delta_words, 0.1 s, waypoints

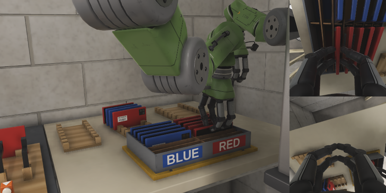R 347 146 978, 0 100 0, 21 0 -98, 0, tips 18 -7 143, 18 3 143, -18 5 143, -18 -5 142. L 199 241 730, -6 99 14, -41 -16 90, 12, tips 18 14 146, 18 -14 145, -18 -14 145, -18 14 146. Base. Camera 317, -1 20 98, 100 4 0

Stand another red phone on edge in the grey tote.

R down 1 away 1 tipaway 0t500496502i500503502m500503502r500497502 L up 15 away 5 tipnear 1 open 1t500499500i500500500m500501500r500499500 B500500500
